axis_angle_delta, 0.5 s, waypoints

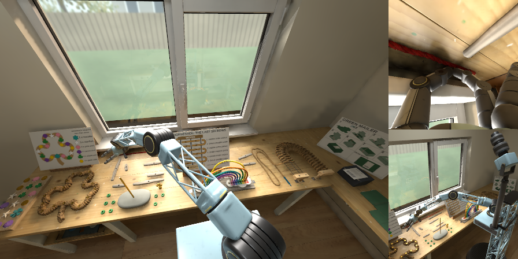R 854 676 28, 39 35 -85, -52 85 11, 0, tips 0 -13 176, 30 125 157, 0 8 176, -30 125 157. Base. Camera 23 187 906, 75 -14 -65, -19 -98 0

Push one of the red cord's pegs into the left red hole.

position: 0.1 -0.1 -0.3; rotation: -0.94 -0.22 0.27 0.1; thumb: 0.0 0.1 0.1; index: 0.0 0.0 0.0; middle: 0.0 -0.2 -0.1; ring: 0.0 0.0 0.0
base: 0.0 0.0 0.0
